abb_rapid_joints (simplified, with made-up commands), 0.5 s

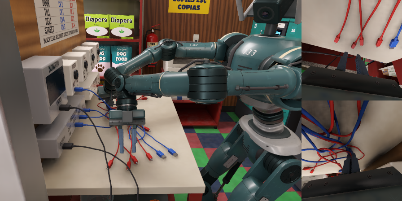R joints 91 7 -117 48 -103 84 -65, 639 -207 32, 19 -54 -82, 95 33 0, 2. L joints 94 20 -109 75 -99 104 -32, 529 213 61, -4 56 -83, -100 -7 0, 26. Torso joints 400. Base. Camera 509 766 456, -8 -92 -38, -100 7 4
T_ROB_R: MoveAbsJ [91.4,7.4,-117.3,48.0,-103.1,84.2,-64.8], v10, fine, tool0;
T_ROB_R: g_MoveTo 2.4;
T_ROB_L: MoveAbsJ [94.3,19.7,-108.9,74.7,-99.4,103.5,-32.4], v10, fine, tool0;
T_ROB_L: g_MoveTo 25.6;
Set_torso [399.9];
Set_base [0.0,0.0,0.0];

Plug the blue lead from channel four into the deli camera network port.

T_ROB_R: MoveAbsJ [91.6,8.0,-117.4,49.5,-103.1,84.7,-64.2], v20, fine, tool0;
T_ROB_R: g_MoveTo 17.4;
